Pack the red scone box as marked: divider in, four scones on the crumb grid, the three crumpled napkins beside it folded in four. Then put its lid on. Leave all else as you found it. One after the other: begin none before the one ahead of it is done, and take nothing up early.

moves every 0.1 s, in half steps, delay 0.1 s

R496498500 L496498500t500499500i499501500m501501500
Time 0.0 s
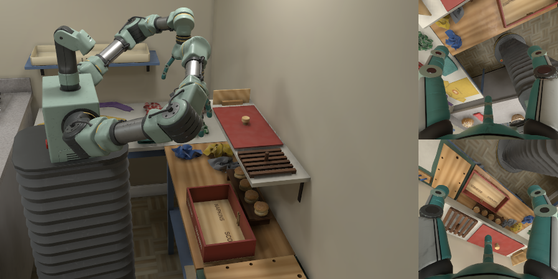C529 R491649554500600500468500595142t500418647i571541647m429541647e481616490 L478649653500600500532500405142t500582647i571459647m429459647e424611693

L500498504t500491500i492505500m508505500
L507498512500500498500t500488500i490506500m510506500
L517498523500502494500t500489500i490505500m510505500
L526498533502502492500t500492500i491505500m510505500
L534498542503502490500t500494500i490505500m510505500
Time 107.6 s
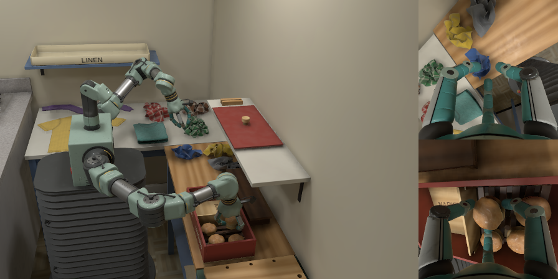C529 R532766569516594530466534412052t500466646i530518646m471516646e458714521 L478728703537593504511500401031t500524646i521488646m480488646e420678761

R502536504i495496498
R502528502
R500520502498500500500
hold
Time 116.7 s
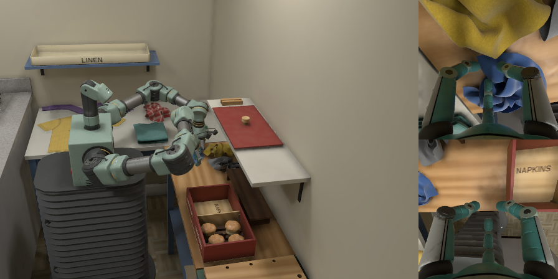C529 R491739636521597513465520408035t500474646i522513646m478513646e477688559 L496781732500600499545500411035t500526646i523487646m478487647e434709763

hold
Lt500496500i497502500m503502500
Lt500495500i496502500m504502500
Lt500495500i496502500m504502500
Lt500495500i496502500m504503500
Lt500495500i496502500m504503500
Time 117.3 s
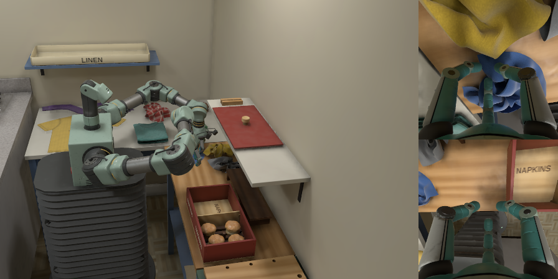C529 R491739636521597513465520408035t500474646i522513646m478513646e477688559 L496781732500600499545499411027t500521646i519489646m481489647e434709763

Lt500495500i496502500m504503500
Lt500495500i496502500m505502500
Lt500495500i496502500m505502500
Lt500495500i496502500m505502500
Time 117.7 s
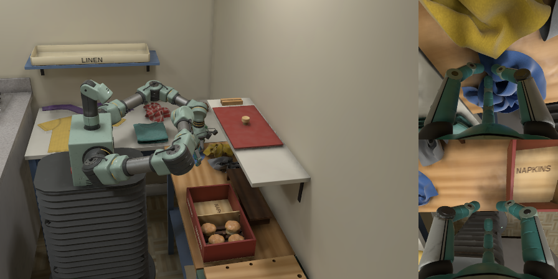C529 R491739636521597513465520408035t500474646i522513646m478513646e477688559 L496781732500600499545499411016t500515647i515492647m486492647e434709763

Lt500495500i496502500m505503500
Lt500495500i496503500m505503500
Lt500495500i496503500m505503500
Lt500495500i495503500m505503500
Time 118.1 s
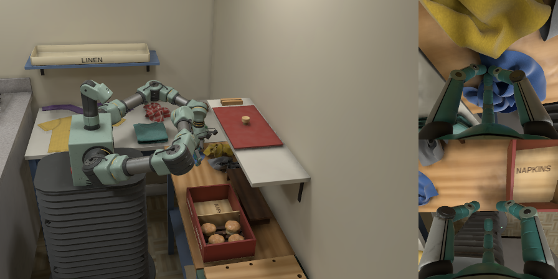C529 R491739636521597513465520408035t500474646i522513646m478513646e477688559 L496781732500600499545499411004t500508647i510494647m491495647e434709763

Lt500495500i495502500m506504499
Lt500494500i495503500m507505499
Lt500493499i494503499m506504498
Lt500496498i493504499m503503498
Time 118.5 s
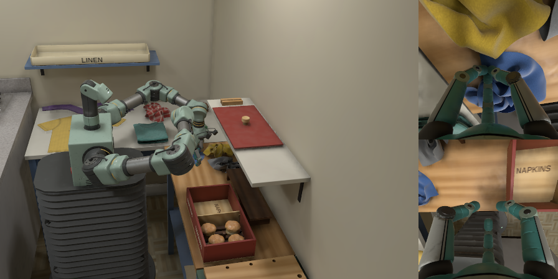C529 R491739636521597513465520408035t500474646i522513646m478513646e477688559 L496781732500600499545499411000t500507649i507496648m493495649e434709763

Lt500492496i493504496m509506495
Lt500486492i485509490m517510489
Lt500480488i478513483m524514483
Lt500478487i476514482m525515481
Li477514482
hold
Lt500480488
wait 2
R495500510500506502500t500499500i502501500m498501500 L498492500t500484490i481512485m521514484
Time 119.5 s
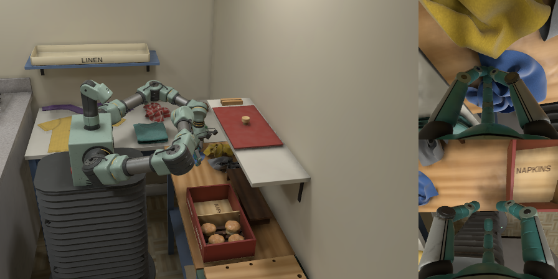C529 R491739636521597513465520408035t500474646i522513646m478513646e477688559 L496781732500600499545499411000t500504648i505496648m495496648e434709763

R491504523500510504500 L498486500t500500496i496504493m505504493
R488510541500518506500t500499500 L498476500t500517499i513494498m487494498
R487514555502524508500 L498468500t500526501i519490500m480490499
R486518567503530510500 L498462500t500520500i518490501
